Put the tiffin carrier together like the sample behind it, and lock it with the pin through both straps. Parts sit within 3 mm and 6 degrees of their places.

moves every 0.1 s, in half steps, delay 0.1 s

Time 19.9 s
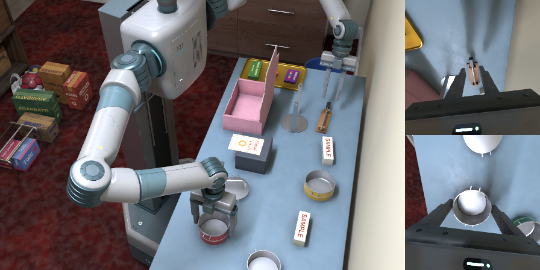C547 R499827457500600500591500459099e423732430 L615819596487593466593500463040e594729693

R498502500500500500490
R498502500500500500490
R498490500500500500490
R498470502
R502438504e496470502
R508406508
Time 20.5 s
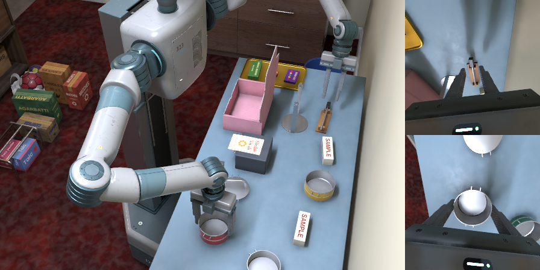C547 R499824457500600500591500458099e422731430 L615819595487593467593500463040e594729693

R519386515498498500500
R531380527
R548386542
R563396555498498502500
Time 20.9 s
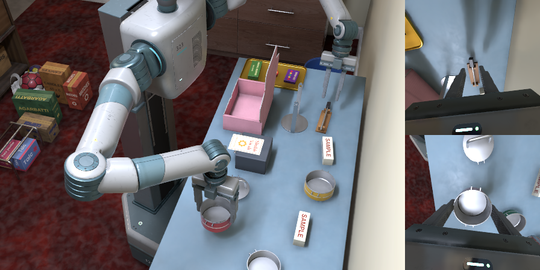C547 R503805459501600499591499459099e426723430 L615819596487593467593500463040e594729693

R573410569498496502500e608436503
R580424578498496502500e621434509
R584436584498496500500e625436516
R584446590498496500500
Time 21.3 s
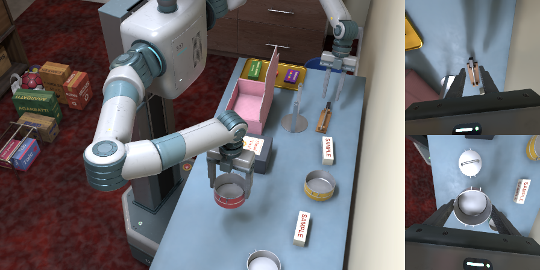C547 R515790471499600498592500461099e445712431 L615819596487593467593500463040e594729693

R584456594
R585462600498496500500
R585468602e634456548
R583472604498496500500e633458556
